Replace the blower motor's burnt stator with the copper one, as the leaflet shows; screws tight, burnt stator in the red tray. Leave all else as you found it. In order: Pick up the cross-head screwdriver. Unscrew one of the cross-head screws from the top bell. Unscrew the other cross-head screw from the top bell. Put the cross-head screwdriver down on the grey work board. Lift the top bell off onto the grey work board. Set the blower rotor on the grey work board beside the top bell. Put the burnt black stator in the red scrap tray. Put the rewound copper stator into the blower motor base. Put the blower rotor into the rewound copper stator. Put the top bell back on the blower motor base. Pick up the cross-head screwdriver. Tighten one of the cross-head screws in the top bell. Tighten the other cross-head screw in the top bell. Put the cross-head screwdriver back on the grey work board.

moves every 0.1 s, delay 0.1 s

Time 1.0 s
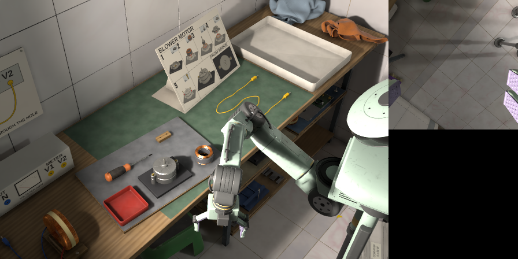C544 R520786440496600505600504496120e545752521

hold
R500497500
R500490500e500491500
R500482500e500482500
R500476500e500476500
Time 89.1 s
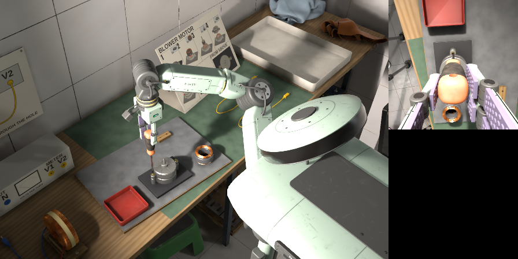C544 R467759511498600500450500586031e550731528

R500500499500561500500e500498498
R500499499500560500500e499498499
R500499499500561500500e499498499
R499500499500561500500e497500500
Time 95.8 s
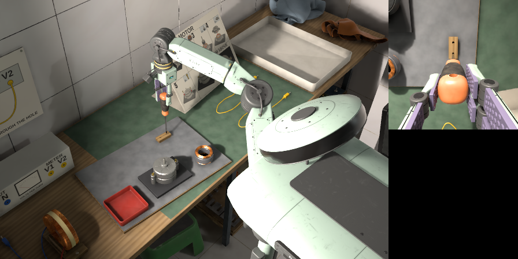C544 R475771572498600500436499577031e552736531

R500506500
R500508500
R500508500
R500507500499500500500
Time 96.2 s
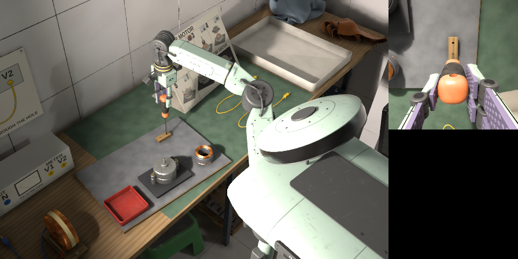C544 R475774572499600500436499577031e553737531

hold
hold
hold
hold
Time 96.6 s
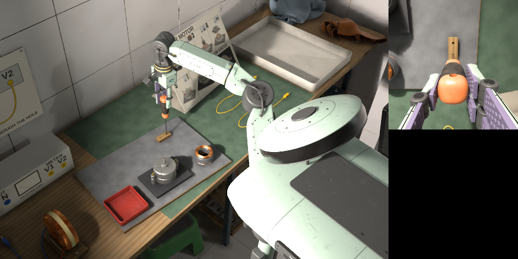C544 R475775572498600500436499577031e553737532

R500502500
R500501500499500500532
hold
R500500499500500500500
hold
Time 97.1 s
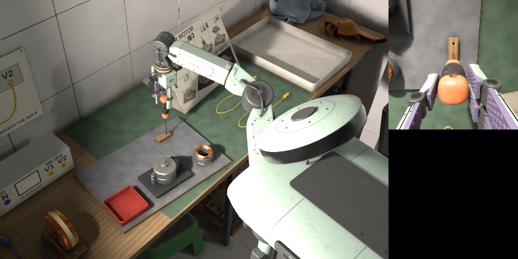C544 R475775572498600499436500577039e553738532

hold
hold
hold
hold
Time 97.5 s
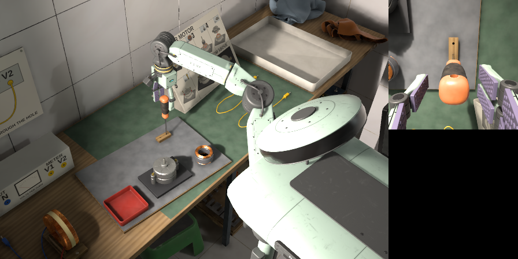C544 R475775572498600499436499577063e553737532

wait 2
R505500504
R511500508
R520501512499501501500
R528502511499503503508
R536503498497507506500
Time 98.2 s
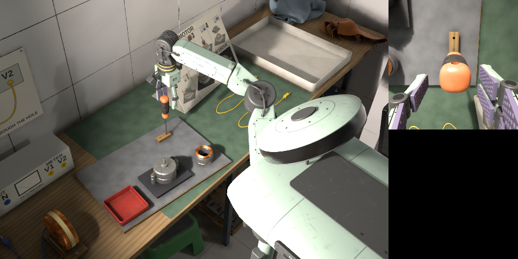C544 R480775575498600499436499577063e556738532

R537503480496510509516
R533504463495514513500e569512488
R523505452493516515511e567521487
R506507446493516515500e553522488
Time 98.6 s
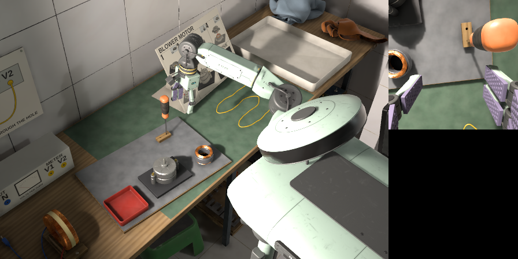C544 R494777569485599496448495585079e579740529

R489507443493515514508
R479508439493514514500
R475508439492514515509
R474509441493514514500
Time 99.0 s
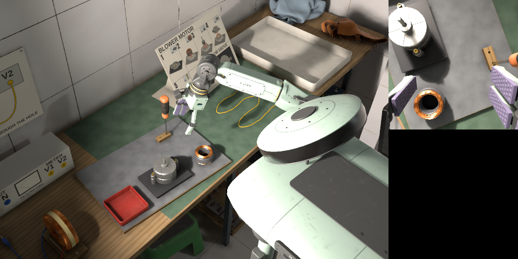C544 R492780545464593494469494595090e597747523

R472511443493514513505
R474514455494511511500
R476517467496507508500
R482515483498503505500
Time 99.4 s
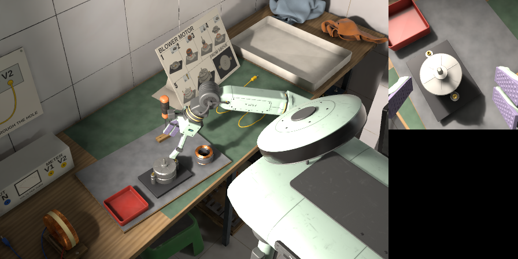C544 R481784523447584495488498599098e603748520

R488511493e494498503
R494507498499500501500
R497503500
R498501500
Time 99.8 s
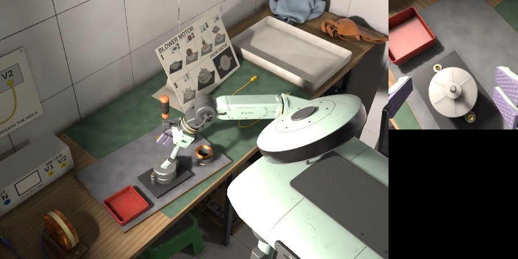C544 R476789519443582495491500600098e601747521

hold
R500501500
hold
hold
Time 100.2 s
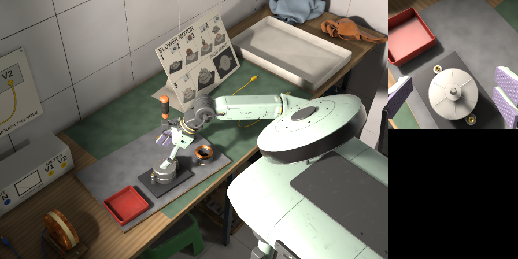C544 R475790518443582495491500600098e600747521

hold
R500505500
R500512500
R500521500
R500527500
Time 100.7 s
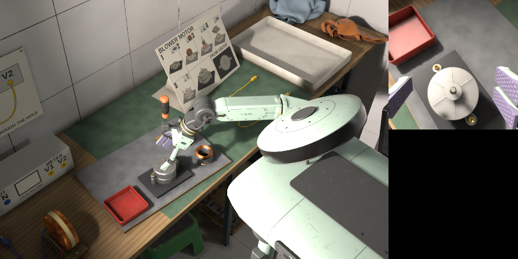C544 R475792519443582495491500600098e601748522

R500527500
R500522500
R500514499
R500508500
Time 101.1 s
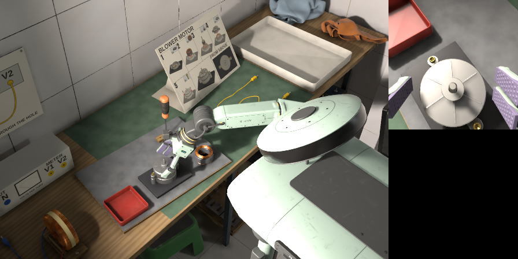C544 R475802519443582495491500600098e601751523

R500504500
hold
R500500500
R500499500500500500470
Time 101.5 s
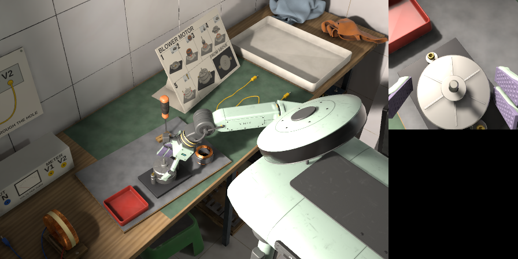C544 R475805518443582495491500600098e601752523

hold
hold
hold
hold
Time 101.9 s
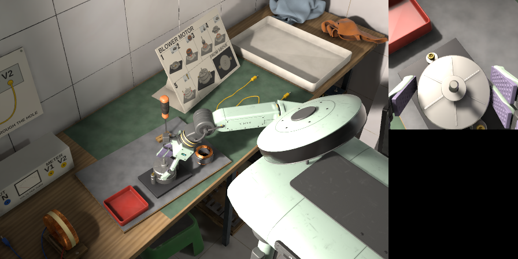C544 R475805518443582495491500600085e601752523

hold
hold
hold
hold
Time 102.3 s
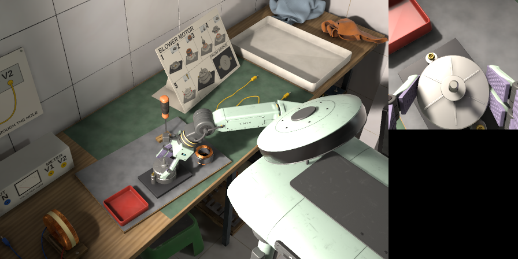C544 R475805518443582495491500600080e601752523

hold
R500498500
R500495500
R500493500
R501493500
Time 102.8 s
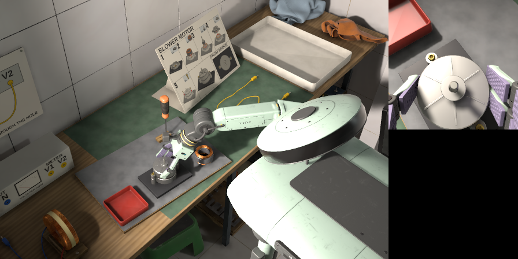C544 R475803518443582495491500600080e601752523

R501495500
hold
hold
hold
R500494500
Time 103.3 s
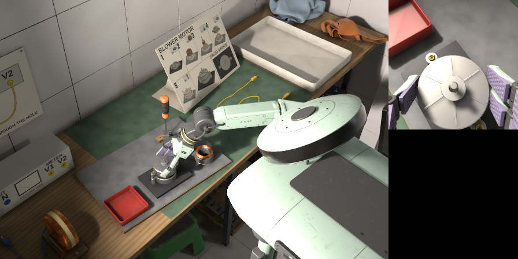C544 R475802518443582495491500600080e601751523

R499486500
R498476501
R496470502
R488469507
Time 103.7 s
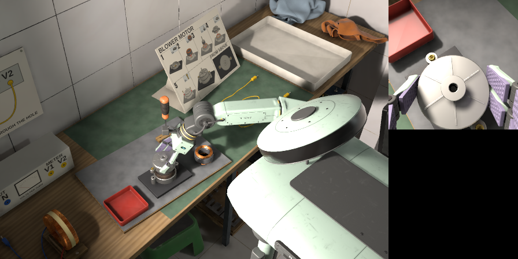C544 R475795519443582495491500600080e600749522

R479473511e476497513
R468487517e466506521
R461501521e461508522
R459515523
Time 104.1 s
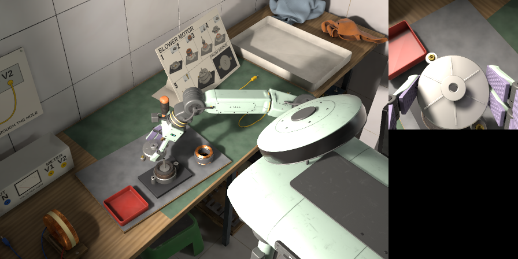C544 R465787524443582495491500600080e591748527

R461524522
R466532519
R474535515
R482538511
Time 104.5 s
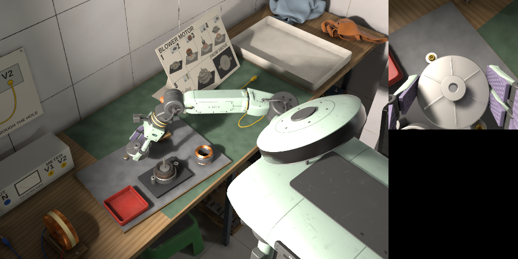C544 R449797533443582494491501600080e576752535

R490537507
R495530503
R498519501
R499510501
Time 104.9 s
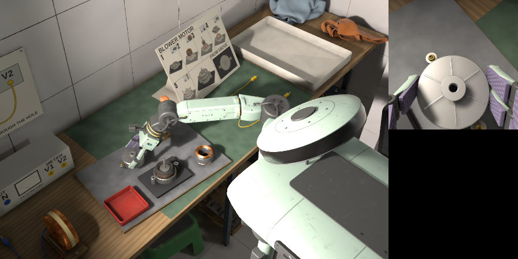C544 R445811535443582495491500600080e571758538

hold
R500501500
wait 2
R501501500
R501503500
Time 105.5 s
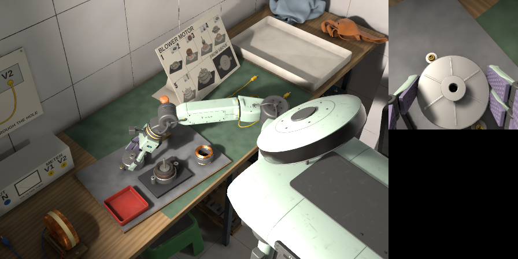C544 R445813535443582495491500600080e570759538

R501505500
R500507500
R500506500
R500504500
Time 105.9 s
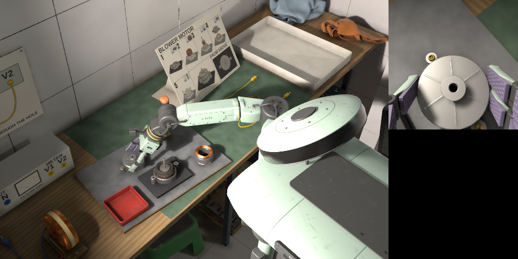C544 R445815536443582495491500600080e570760538

hold
hold
R500502500499500500519
hold
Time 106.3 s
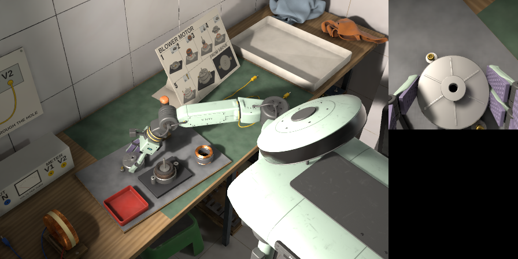C544 R445816535443582495491500600080e570761538

hold
hold
hold
hold
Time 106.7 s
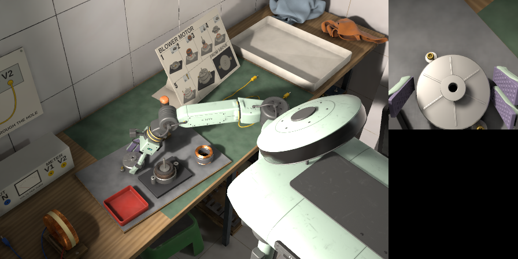C544 R445816536443582495491500600098e570761538

hold
hold
R500494500
R501486500
R503475499
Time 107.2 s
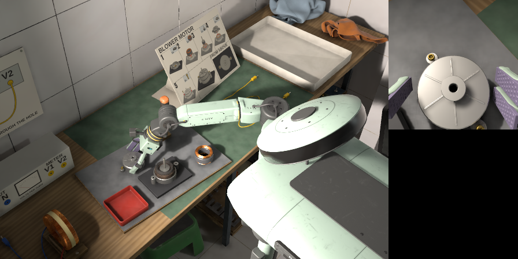C544 R445815535443582495491501600099e570761538

R508467497500500500488
R518465493
R529465490500500500476
R539468486
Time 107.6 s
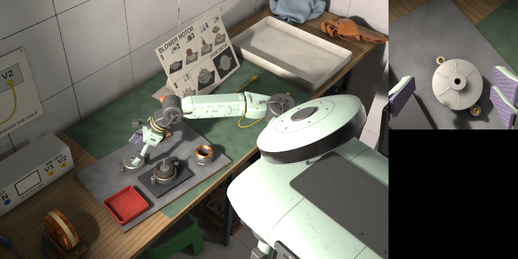C544 R450801534442582495491500600089e574755536

R546469484500500500477
R547472482
R544476483500500499481
R538487485
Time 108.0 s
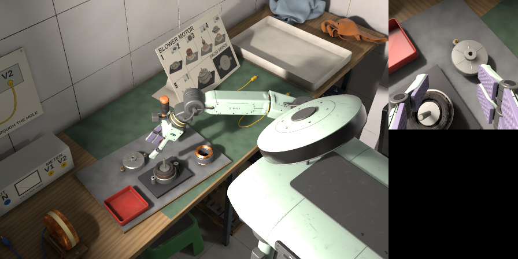C544 R469789527442581496492499600061e592751528

R533497486499499499477
R526508487
R521514489499499500489
R514513492
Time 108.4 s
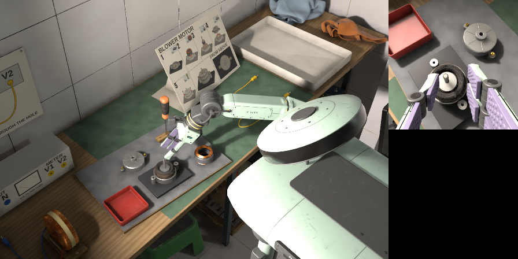C544 R481788521443582496492500600034e604753521

R508508496
R504504498500500499500
R502502499
R501501499
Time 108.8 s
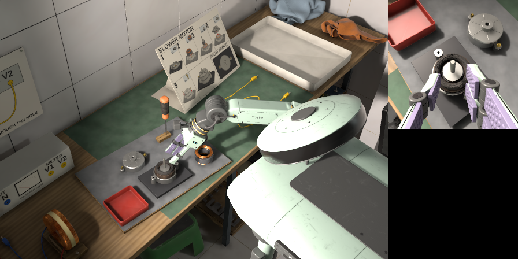C544 R485791519443582495491500600033e609756519

hold
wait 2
R495505500
R489510499
R483516499
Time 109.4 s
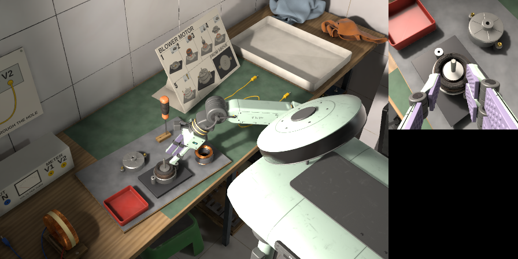C544 R484792519443582495491500600033e608756519

R480517498
R484513499
R490507499
R496502499
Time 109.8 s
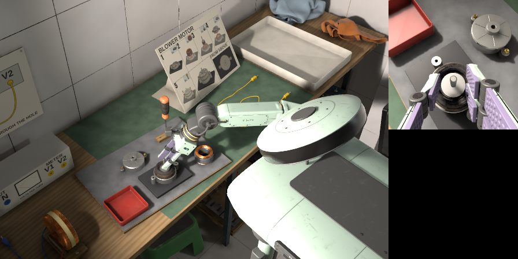C544 R477799519443582495491500600033e602755523

R498501499
R499501500
R499501500500500500467
hold
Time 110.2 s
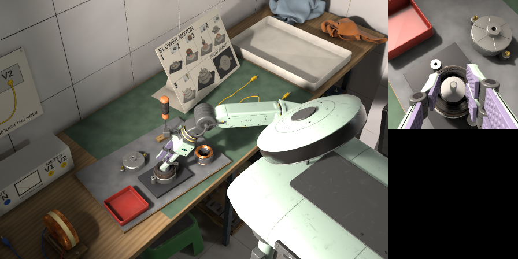C544 R476799519443582496492499600032e601755524

hold
hold
hold
hold
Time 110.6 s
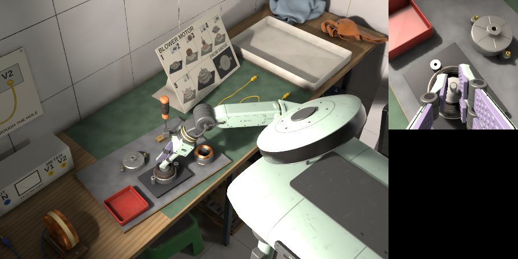C544 R476799519443582496492499600009e601755524

hold
hold
hold
hold
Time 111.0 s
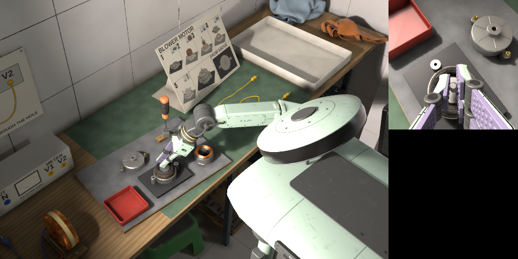C544 R476799519443582496492500600007e601755524

R500497500
R500493500
R500485500
R500479500
R496473503
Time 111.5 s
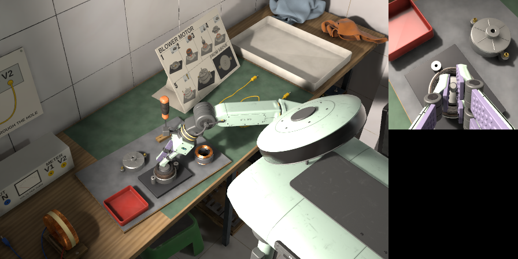C544 R476796519443582496492500600007e601754524

R489472507
R475479514
R464489520
R454497526
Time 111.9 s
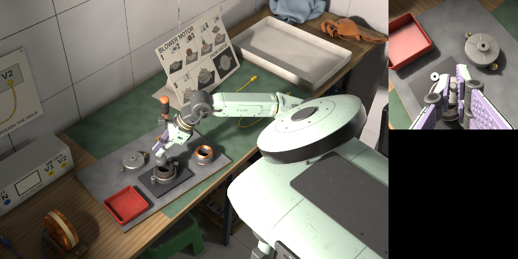C544 R471786521443582495491500600007e595750526

R452503527
R458510524
R467514519
R479514513
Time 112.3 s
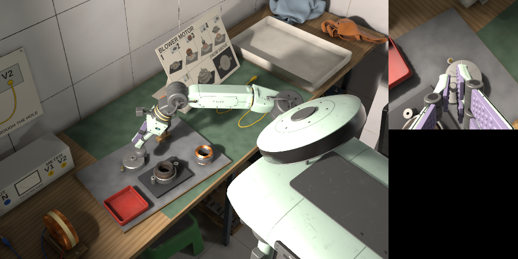C544 R452788532444582495491500600007e576749533

R489510507
R496506503
R499502501
hold
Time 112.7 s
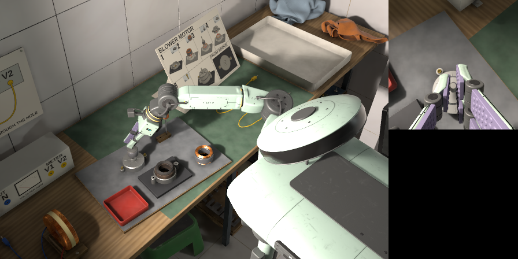C544 R446792536443582495491500600007e571751535

R500500500
hold
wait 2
R500501500
R499504499
